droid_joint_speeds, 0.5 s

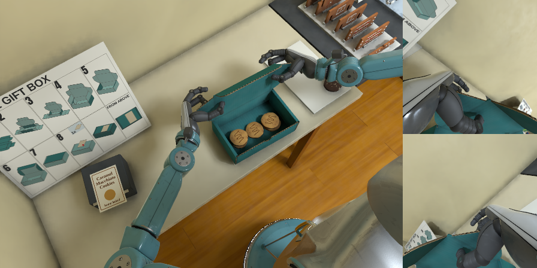R joints 74 54 -99 102 103 17 69, 556 -110 148, 17 98 -3, 96 -17 -24, 41, tips 15 9 117, 15 85 118, 6 44 75. L joints 58 47 -76 99 131 6 31, 561 66 147, 13 -99 -3, -96 -13 24, 41, tips 15 -8 117, 15 -85 118, 7 -44 74. Torso joints 294. Base. Camera 161 284 900, 38 -16 -91, -50 -86 -6

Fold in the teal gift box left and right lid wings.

[0.29, -0.09, -0.42, 0.46, 1.41, 1.00, -1.24, 0.57, 0.000, 0.000, 0.000, 0.000, 0.000, 0.000, 0.000, 0.000, 0.000, 0.38, -0.03, -0.60, 0.45, 0.73, 1.23, -0.52, 0.58, 0.000, 0.000, 0.000, 0.000, 0.000, 0.000, 0.000, 0.000, 0.000, -0.001, 0.000, 0.000, 0.000]
